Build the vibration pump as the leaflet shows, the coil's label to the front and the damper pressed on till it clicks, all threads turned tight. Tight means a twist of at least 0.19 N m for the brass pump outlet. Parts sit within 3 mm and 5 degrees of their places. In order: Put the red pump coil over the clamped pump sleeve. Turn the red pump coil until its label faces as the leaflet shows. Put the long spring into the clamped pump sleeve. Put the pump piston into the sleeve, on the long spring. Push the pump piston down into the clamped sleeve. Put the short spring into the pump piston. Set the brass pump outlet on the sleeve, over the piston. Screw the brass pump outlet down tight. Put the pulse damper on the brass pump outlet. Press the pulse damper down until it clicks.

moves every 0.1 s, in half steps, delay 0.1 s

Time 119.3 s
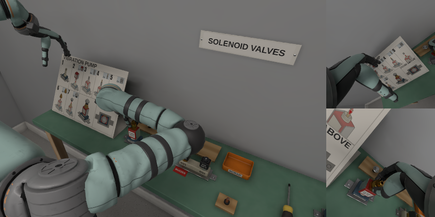C535 R472627406499600500575500566016t512524604i520552605m505554605e516584348 L413560410500600500466500406081t513510603i518411604m503410605e332522406

hold
R501496494501502498500t502515495i499491497
Rt502516495
R500496496t502517494i498490496
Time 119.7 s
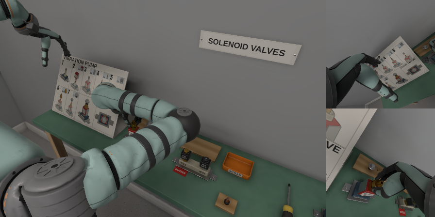C535 R472627406500600501579499561016t513524604i520551605m505553605e515581349 L413560410500600500466500406081t513510603i518411604m503410605e332522406

R499496497500500500500
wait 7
Rt501514496i499493498m499490496
R499496495498500499500t500505499i500497500m500496499
Rt500499500i500501500m500501500
R500496496500494500500
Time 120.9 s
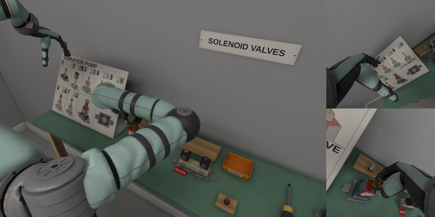C535 R472627406500600500580500561018t512523604i521553606m505555606e515581349 L413560410500600500466500406081t513510603i518411604m503410605e332522406

R499496495500464500500t500498500i499501499m500501499
R499498495500434500500t500498500i499502500m500502500
R500498496500422500500t500496500i500503500m500503500
R500496496500418500500t500498500
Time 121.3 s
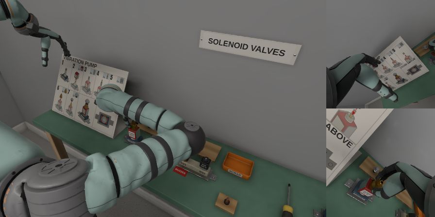C535 R472627405500600500549500587024t512521604i520556605m505558606e520592341 L413560409500600500466500406081t513510603i518411604m503410605e332522406

R499496497500416500500
R499498497503422499500
R498498499503452499500i500501500
Rm500501499
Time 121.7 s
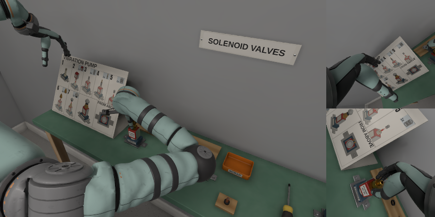C535 R472627405500600500499500600026t512520604i520557605m505559606e525598331 L413560409500600500466500406081t513510603i518411604m503410605e332522406

R501498498500498500500i500502500
hold
R499496497
hold
hold
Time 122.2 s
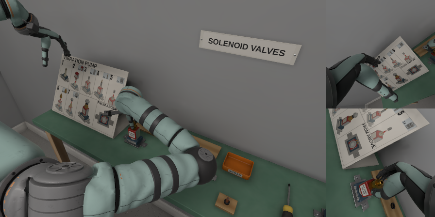C535 R472627405500600500498500600028t512519604i520559605m505560605e525598331 L413560409500600500466500406081t513510603i518411604m503410605e332522406

R498498499t500504500i500495500m500496500
R499498502
Ri500495500m500496500
R498496499t500503500i500495500m500496500
Rt500498500i500495500m500496500
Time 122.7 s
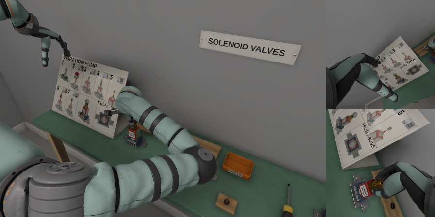C535 R472627406500600500498500600020t512522604i520554605m505556605e525598331 L413560409500600500466500406081t513510603i518411604m503410605e332522406

R499496497500508500500m500501500
R499498497500542500500t501508499i499497499m500497499
R499498497500580500500t502516496i498493497m500493497
R499498497500596500500t502522493i498490496m499490496
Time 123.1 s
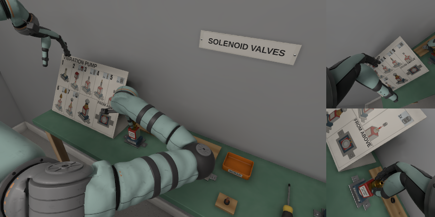C535 R472627406500600500529500596017t513524604i521552605m505555605e522595336 L413560409500600500466500406081t513510603i518411604m503410605e332522406

R501496498500592500500t502517494m499491496
R503496499500558500500t502518494m499490496
R503496499501520498500t501514495i498491497m500491496
Rt502517494
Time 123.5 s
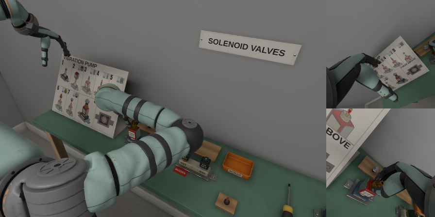C535 R472627406501600500567500574015t513525604i521551605m505554605e518587346 L412560410500600500466500406081t513510603i518411604m503410605e332522406

Rt502519493m500491496
Rt501514496i498494498m500493498
Rt500505499i499498499m500498499
R502496497499502502500t500499500i500501500m500501500
Rt500499500i500501500m500501500
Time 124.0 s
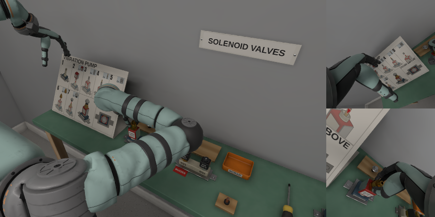C535 R472627406501600500567499574016t513524604i521551605m505554605e518587346 L412560409500600500466500406081t513510603i518411604m503410605e332522406

R502496497502494501500t500498500i500501500m500502500
R499498497502456501500t500498500i500502500m500502500
R499500497500416500500t500495500i500507500m500506500
R502502497500398500500t500492500i500511500m500508500
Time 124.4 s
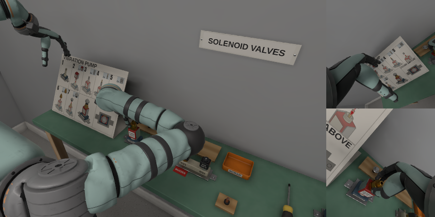C535 R472627406500600499549501587022t513521604i521554605m505557605e521594339 L412560410500600500466500406081t513510603i518411604m503410605e332522406

R502502497502394501500e524550433
R501500498502394501500t500496500i499506500
R498500499502394501500i499502500
R498500499502396501500e499518490
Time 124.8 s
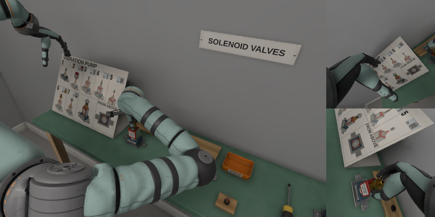C535 R472628406501600499472501596038t513514604i520565605m505564605e525601328 L413560409500600500466500406081t513510603i518411604m503410605e332522406

R500500500502396501500
R500500500502396501500
R498500499502396501500e472502549
R498500499500394500500
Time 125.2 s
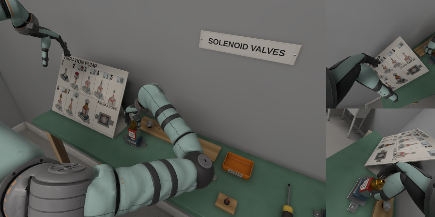C535 R472629406501600500412500548039t513514604i520565605m505565605e521603334 L413560409500600500466500406081t513510603i518411604m503410605e332522406

R497502498500400500500
R497500498500438500500
hold
hold
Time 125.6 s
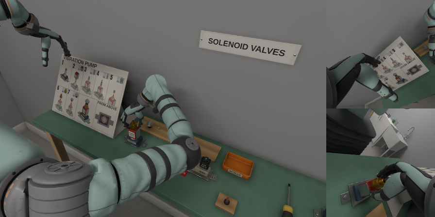C535 R472630406500600500400500492039t513514604i520565605m505565605e516600343 L413560410500600500466500406081t513510603i518411604m503410605e332522406

R500496496500500500500
hold
hold
R500498500501488498500t500503500i500497500m500498500
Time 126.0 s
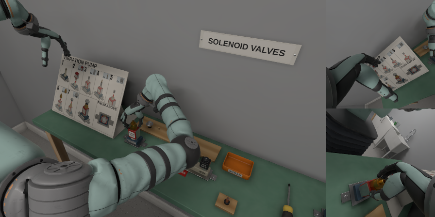C535 R472630406500600500400500492039t513514604i520565605m505565605e516600343 L413560409500600500466500406081t513510603i518411604m503410605e332522406

R500498500501478498500t500505500i500495500m500496500
R499498497500484500500t500505500m500496500
Rt500504500i500495500m500496500
R499496497500500500500t500504500i500495500m500496500
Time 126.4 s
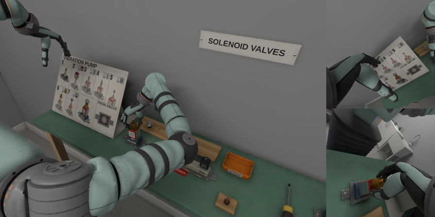C535 R472630406500600500402500481030t513518604i520560605m505561605e515599345 L413560409500600500466500406081t513510603i518411604m503410605e332522406

Ri500495500m500496500
Rt500504500i500501500m500496500
R501498498500504500500t500499500i500501500m500496500
R501498498500520500500t500501500i500498500m501500500
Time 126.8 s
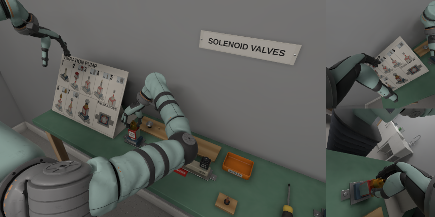C535 R472630406500600500402500482025t513520605i520559606m505557605e515599345 L413560409500600500466500406081t513510603i518411604m503410605e332522406

R499498497500536500500t501511497i499492498m500496498
R499496497500544500500t502522493i498488496m500491496
R499496497500546500500i499489497m499490496
R501496498502546501500
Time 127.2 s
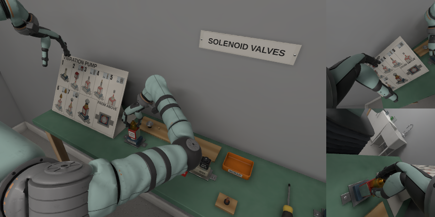C535 R472630406500600499400500509022t512522604i520556605m506556605e519601339 L413560409500600500466500406081t513510603i518411604m503410605e332522406

R499496497502546501500
R499496497500546500500t503519494i498490497
R499496497500546500500t504522493i498489497m500489496e509510475
R498496496500546500500t505525491i497488496m500488495
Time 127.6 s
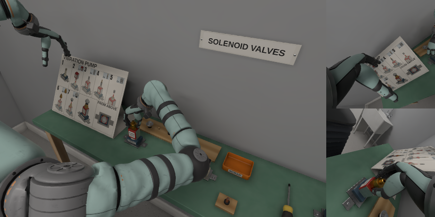C535 R472630406500600500410500543020t510523604i521556605m505555604e522603333 L413560409500600500466500406081t513510603i518411604m503410605e332522406

R498496496500546500500t507527489i497486495m500488495
R498496496500546500500
R498496496500546500500
R498496496500546500500
